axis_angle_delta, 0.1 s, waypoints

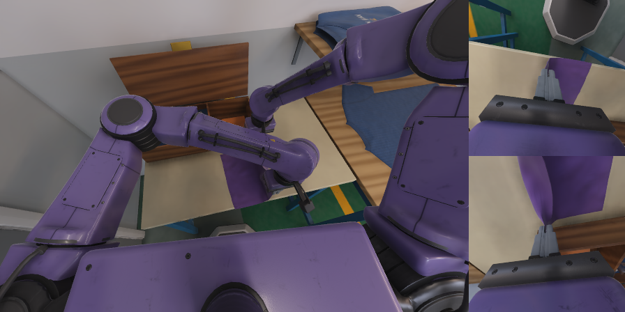R 477 -128 92, 8 1 -100, -12 99 0, 2. L 265 -155 106, 0 0 -100, -12 99 0, 2. Base. Head -6 60. Camera 116 -7 608, 50 -5 -87, -10 -100 0

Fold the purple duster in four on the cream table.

right position: -0.4 2.9 -1.6; rotation: -0.49 0.83 -0.26 0.2; gripper: 0.0
left position: -0.4 2.8 -2.2; rotation: 0.63 0.73 0.25 0.5; gripper: 0.0
base: 0.0 0.0 0.0
head: -0.7 -0.2
